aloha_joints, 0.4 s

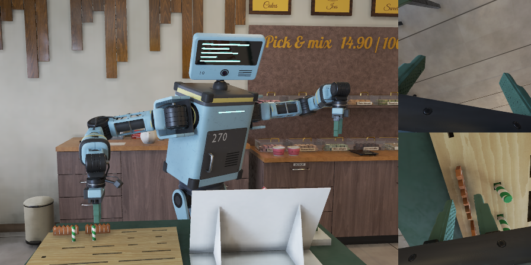R joints 113 136 -117 109 -104 74 -81, 64 -647 884, 0 0 -100, 83 -55 0, 28. L joints 111 72 -78 102 97 -108 52, 415 431 1151, 0 -1 -100, -35 94 0, 110. Torso joints 494. Base. Camera 1323 -1241 1367, -75 65 -12, 66 76 0
[1.932, 1.258, -1.356, 1.786, 1.695, -1.892, 0.914, 1.00, 1.980, 2.382, -2.036, 1.897, -1.810, 1.289, -1.409, 0.26, 0.494, 0.000, 0.000, 0.000]

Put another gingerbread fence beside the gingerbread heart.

[1.935, 1.259, -1.354, 1.788, 1.696, -1.894, 0.915, 1.00, 2.016, 2.364, -2.125, 1.852, -1.841, 1.228, -1.412, 0.26, 0.493, 0.000, 0.000, 0.000]
